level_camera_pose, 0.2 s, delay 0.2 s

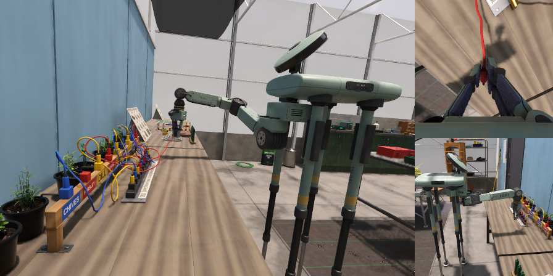R -170 201 1276, -2 100 -3, -87 0 50, 12. Base. Camera 1174, 1 16 99, 100 -8 0
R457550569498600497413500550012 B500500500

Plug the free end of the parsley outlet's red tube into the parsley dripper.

R451521561489598482417500555000
